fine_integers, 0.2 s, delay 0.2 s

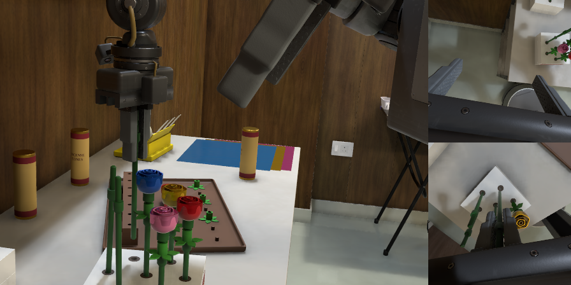R 569 -91 242, -1 0 -100, -73 -69 1, 12. L 509 313 408, 45 -22 -87, -45 -89 0, 110. Base. Camera 617 683 451, -20 -95 -24, -98 19 6
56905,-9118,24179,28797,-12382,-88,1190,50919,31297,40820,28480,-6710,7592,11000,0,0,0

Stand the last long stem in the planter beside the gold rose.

57037,-8047,22082,28837,-12409,-85,0,50914,31194,40853,28480,-6716,7593,11000,0,0,-4
